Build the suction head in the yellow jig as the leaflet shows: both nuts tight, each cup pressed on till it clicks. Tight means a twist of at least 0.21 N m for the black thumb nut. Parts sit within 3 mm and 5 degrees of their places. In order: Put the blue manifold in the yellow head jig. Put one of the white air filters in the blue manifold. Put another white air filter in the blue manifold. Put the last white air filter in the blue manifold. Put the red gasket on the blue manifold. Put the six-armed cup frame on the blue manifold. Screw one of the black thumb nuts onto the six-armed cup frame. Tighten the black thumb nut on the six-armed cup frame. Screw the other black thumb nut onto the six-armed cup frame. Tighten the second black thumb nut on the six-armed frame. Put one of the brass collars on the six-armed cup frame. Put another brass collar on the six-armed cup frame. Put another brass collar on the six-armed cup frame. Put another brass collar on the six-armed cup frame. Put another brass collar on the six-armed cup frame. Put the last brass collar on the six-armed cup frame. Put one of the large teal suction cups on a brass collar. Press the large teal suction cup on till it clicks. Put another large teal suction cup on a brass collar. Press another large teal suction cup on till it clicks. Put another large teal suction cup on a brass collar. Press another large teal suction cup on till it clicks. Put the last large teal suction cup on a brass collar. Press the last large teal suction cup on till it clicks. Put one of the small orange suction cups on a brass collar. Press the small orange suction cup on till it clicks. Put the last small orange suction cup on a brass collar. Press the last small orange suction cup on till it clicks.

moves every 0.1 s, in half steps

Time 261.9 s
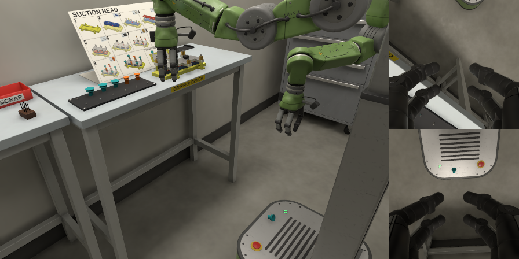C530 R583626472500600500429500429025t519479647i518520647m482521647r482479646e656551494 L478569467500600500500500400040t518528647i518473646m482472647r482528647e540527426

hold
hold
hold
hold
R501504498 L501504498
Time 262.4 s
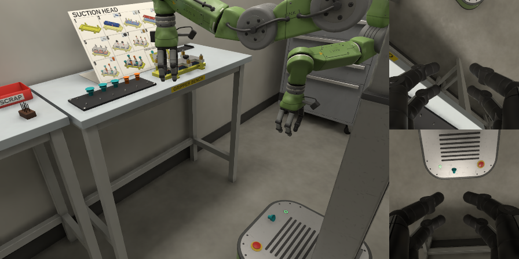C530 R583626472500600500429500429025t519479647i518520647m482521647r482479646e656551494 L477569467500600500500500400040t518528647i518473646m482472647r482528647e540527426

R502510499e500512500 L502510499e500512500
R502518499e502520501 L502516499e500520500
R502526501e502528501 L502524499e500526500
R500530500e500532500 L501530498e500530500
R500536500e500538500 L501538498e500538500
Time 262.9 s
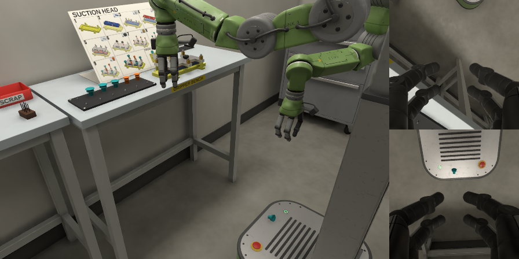C530 R584633472500600500429500429025t519479647i518520647m482521647r482479646e656556494 L478576467500600500500500400040t518528647i518473646m482472647r482528647e540532426

R501542498e500542500 L502542501e500544500
R502550499e500544500 L502548501e500548500
R502554499e498544499 L502552499e501550498
R502548501e500544500 L501548498e501546498
R501544498e500544500 L501544498e500544500
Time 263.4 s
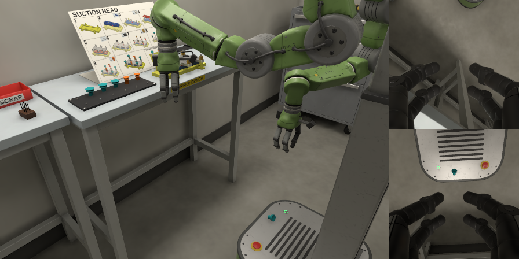C530 R584645472500600500429500429025t519479647i518520647m482521647r482479646e656567494 L477589467500600500500500400040t518528647i518473646m482472647r482528647e540544425

R501540498e500544500 L501540498e500542500
R501544498e500544500 L502544499e500544500
R502544501e500544500 L502544501e500546500
R502544501e500544500 L502544501e500546500
R500542500e500544500 L500540500e500542500
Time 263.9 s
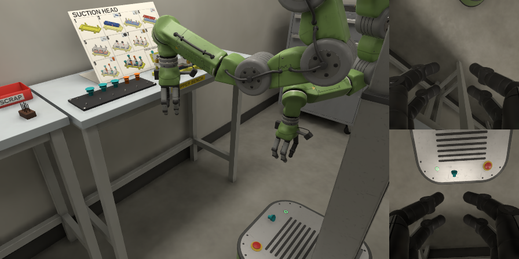C530 R584657472500600500429500429025t519479647i518520647m482521647r482479646e656579494 L478600467500600500500500400040t518528647i518473646m482472647r482528647e540556425

R501542498e500544500 L501540498e500542500
R501544498e500544500 L501544498e500544500
R502544499e500544500 L502544499e500546500
R502544501e500544500 L502544499e500546500
R502542501e500544500 L502542501e500544500
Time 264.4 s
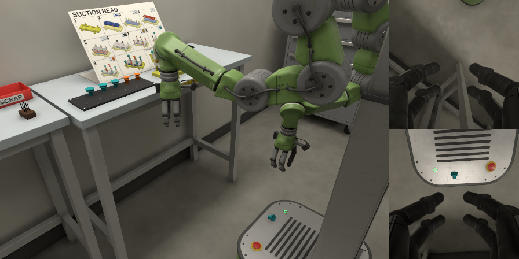C530 R584669472500600500429500429025t519479647i518520647m482521647r482479646e656590494 L478612467500600500500500400040t518528647i518473646m482472647r482528647e540568425

R500542500e500544500 L500540500e500542500
R501544498e500544500 L501542498e500542500
R501544498e500544500 L501542498e500544500
R500542500e500544500 L502542499e500544500
R500542500e500544500 L502542501e500544500
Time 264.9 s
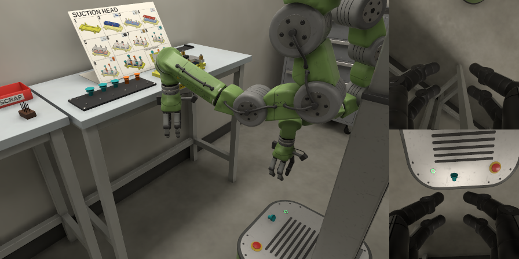C530 R584680472500600500429500429025t519479647i518520647m482521647r482479646e656602494 L478623467500600500500500400040t518528647i518473646m482472647r482528647e540579425

R502544501e500544500 L502544501e500544500
R502542499e500544500 L501542498e500542500
R501542498e500544500 L501542498e500544500
R500546500e500544500 L501544498e500546500
R500544500e500544500 L500542500e500544500
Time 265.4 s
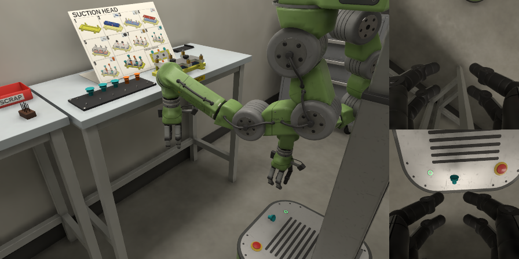C530 R584692472500600500429500429025t519479647i518520647m482521647r482479646e656614494 L478635467500600500500500400040t518528647i518473646m482472647r482528647e540591425

R500542500e500544500 L500542500e500542500
R501542498e500544500 L502544501e500544500
R502544499e500544500 L502544499e500546500
R502542501e500544500 L501542498e500544500
R500544500e500544500 L501542498e500544500
